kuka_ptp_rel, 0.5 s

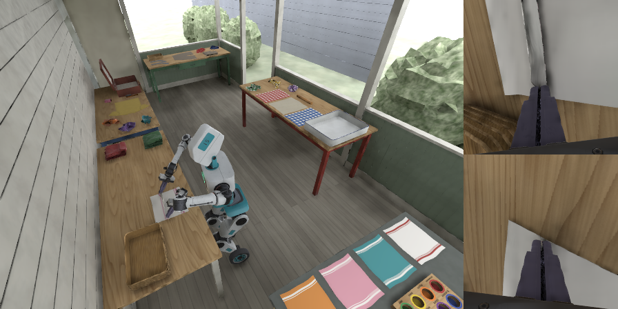R joints 93 69 -110 122 -127 44 -29, 516 -239 27, 59 24 -77, -78 -8 -62, 2. L joints 110 9 -124 117 56 -70 35, 482 37 27, 62 3 -79, -78 -8 -62, 2. Torso joints 285. Base. Camera 264 1223 1506, -21 -74 -64, -95 31 -5

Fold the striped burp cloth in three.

R: PTP_REL {A1 1.14, A2 1.59, A3 -0.17, A4 2.51, A5 3.90, A6 2.92, A7 -2.06}
R: GRIP(0.0)
L: PTP_REL {A1 0.92, A2 0.59, A3 0.96, A4 1.82, A5 3.55, A6 1.18, A7 -0.69}
L: GRIP(4.7)
